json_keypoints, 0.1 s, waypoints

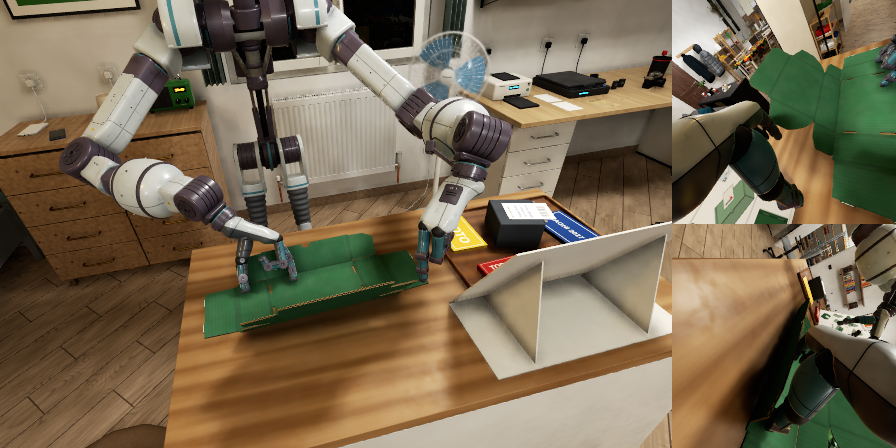R 673 -66 21, 55 2 -83, -5 100 0, 65, tips 21 0 154, 21 116 155, 9 54 93. L 831 279 134, 3 0 -100, -66 75 -2, 65, tips 21 0 154, 21 -116 155, 9 -54 93. Base. Camera 1359 -29 640, -80 16 -57, 23 97 -5
{"right": {"points": [606.6, -68.9, 120.8, 675.1, -108.4, 21.0, 670.9, -23.6, 20.7], "thumb": [21.4, -0.2, 153.6], "index": [21.2, 116.1, 154.9], "middle": [8.7, 54.0, 93.0]}, "left": {"points": [827.4, 279.0, 253.6, 802.7, 310.9, 132.8, 858.8, 246.8, 134.5], "thumb": [21.3, 0.5, 153.5], "index": [21.3, -115.7, 154.8], "middle": [8.5, -54.5, 93.0]}, "base": [0.0, 0.0, 0.000]}

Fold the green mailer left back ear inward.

{"right": {"points": [608.7, -69.2, 104.9, 673.6, -102.2, 3.3, 670.8, -31.8, 3.0], "thumb": [35.4, 3.4, 153.7], "index": [26.2, 115.1, 154.9], "middle": [8.7, 54.1, 93.1]}, "left": {"points": [811.7, 275.3, 222.6, 786.2, 306.6, 102.0, 842.2, 243.1, 103.4], "thumb": [22.0, 0.4, 153.8], "middle": [8.5, -54.5, 93.4]}, "base": [-0.4, 0.2, -0.001]}
